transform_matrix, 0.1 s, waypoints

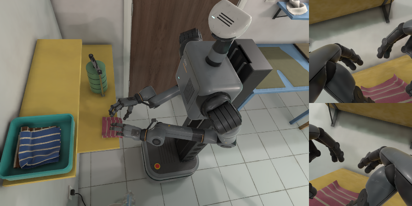R 432 -44 75, 57 46 -68, 77 0 64, 78, tips 17 -1 123, 28 94 125, 6 94 125, -13 40 67. L 433 35 74, 57 -44 -69, -77 -1 -64, 78, tips 17 0 123, 28 -94 125, 6 -94 124, -13 -40 66. Base. Camera 456 503 1026, -21 -53 -82, -97 18 14
right matrix: -0.298 0.767 0.569 0.432 0.888 0.004 0.460 -0.044 0.350 0.642 -0.682 0.075; gripper: 0.078; thumb: 0.017 -0.001 0.123; index: 0.028 0.094 0.125; middle: 0.006 0.094 0.125; ring: -0.013 0.040 0.067
left matrix: -0.279 -0.769 0.575 0.433 -0.896 -0.007 -0.444 0.035 0.345 -0.639 -0.688 0.074; gripper: 0.078; thumb: 0.017 0.000 0.123; index: 0.028 -0.094 0.125; middle: 0.006 -0.094 0.124; ring: -0.013 -0.040 0.066
base: 0.000 0.000 0.000

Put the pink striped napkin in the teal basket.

right matrix: -0.355 0.640 0.681 0.414 0.886 0.000 0.463 -0.044 0.297 0.768 -0.567 0.063; gripper: 0.079
left matrix: -0.337 -0.644 0.687 0.416 -0.895 -0.008 -0.446 0.036 0.293 -0.765 -0.573 0.061; ring: -0.013 -0.041 0.067
